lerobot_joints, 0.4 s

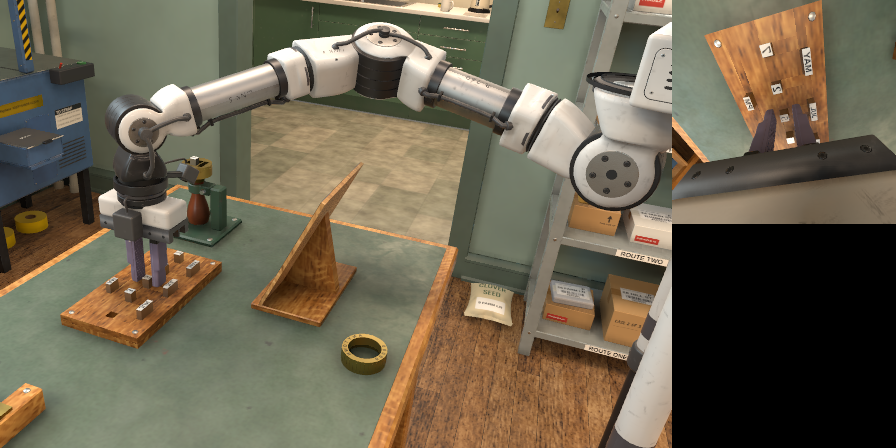R joints -2 105 -112 69 -68 76 142, 765 350 35, -1 0 -100, -97 -24 1, 24. Torso joints 673. Base. Camera 169 831 497, 46 -77 -44, -83 -55 8
{"j1.pos": -1.8, "j2.pos": 104.8, "j3.pos": -111.6, "j4.pos": 69.1, "j5.pos": -67.6, "j6.pos": 76.3, "j7.pos": 141.6, "grip.pos": 22, "t1.pos": 673.1, "forward.pos": 0.0, "left.pos": 0.0, "turn_left.pos": 0.0}

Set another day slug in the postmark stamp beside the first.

{"j1.pos": -1.7, "j2.pos": 104.7, "j3.pos": -111.6, "j4.pos": 69.1, "j5.pos": -67.6, "j6.pos": 76.3, "j7.pos": 141.5, "grip.pos": 0, "t1.pos": 673.1, "forward.pos": -0.1, "left.pos": 0.1, "turn_left.pos": 0.0}
